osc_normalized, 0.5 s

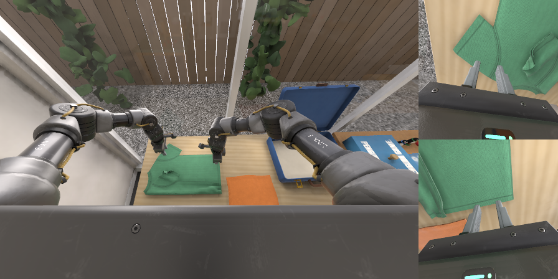R 459 -41 72, 0 0 -100, 100 3 0, 32. L 513 270 79, 0 0 -100, -100 -3 0, 34. Base. Head 0 58. Camera 119 0 839, 53 0 -85, 0 -100 0

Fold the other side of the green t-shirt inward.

[0.180, 0.009, -0.128, 0.000, 0.000, 0.000, 0.42, 0.253, 0.014, -0.140, 0.000, 0.000, 0.000, 0.39, 0.000, 0.000, 0.000, 0.000, 0.000]
